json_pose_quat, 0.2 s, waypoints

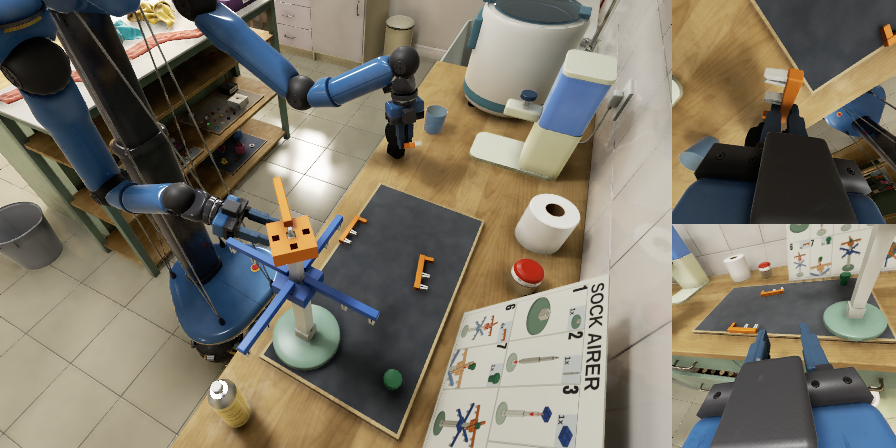R 554 -129 1153, 92 31 -26, 32 -95 0, 45. L 684 328 1168, 18 -5 -98, -69 -72 -9, 13. Base. Camera 983 -512 1832, -35 55 -76, 85 53 0
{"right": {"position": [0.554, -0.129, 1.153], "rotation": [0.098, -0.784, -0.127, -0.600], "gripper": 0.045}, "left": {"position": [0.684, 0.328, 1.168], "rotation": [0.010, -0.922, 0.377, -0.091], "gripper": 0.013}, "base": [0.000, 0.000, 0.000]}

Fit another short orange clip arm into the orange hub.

{"right": {"position": [0.554, -0.128, 1.153]}, "left": {"position": [0.701, 0.289, 1.185], "rotation": [-0.045, -0.931, 0.348, -0.103], "gripper": 0.000}}
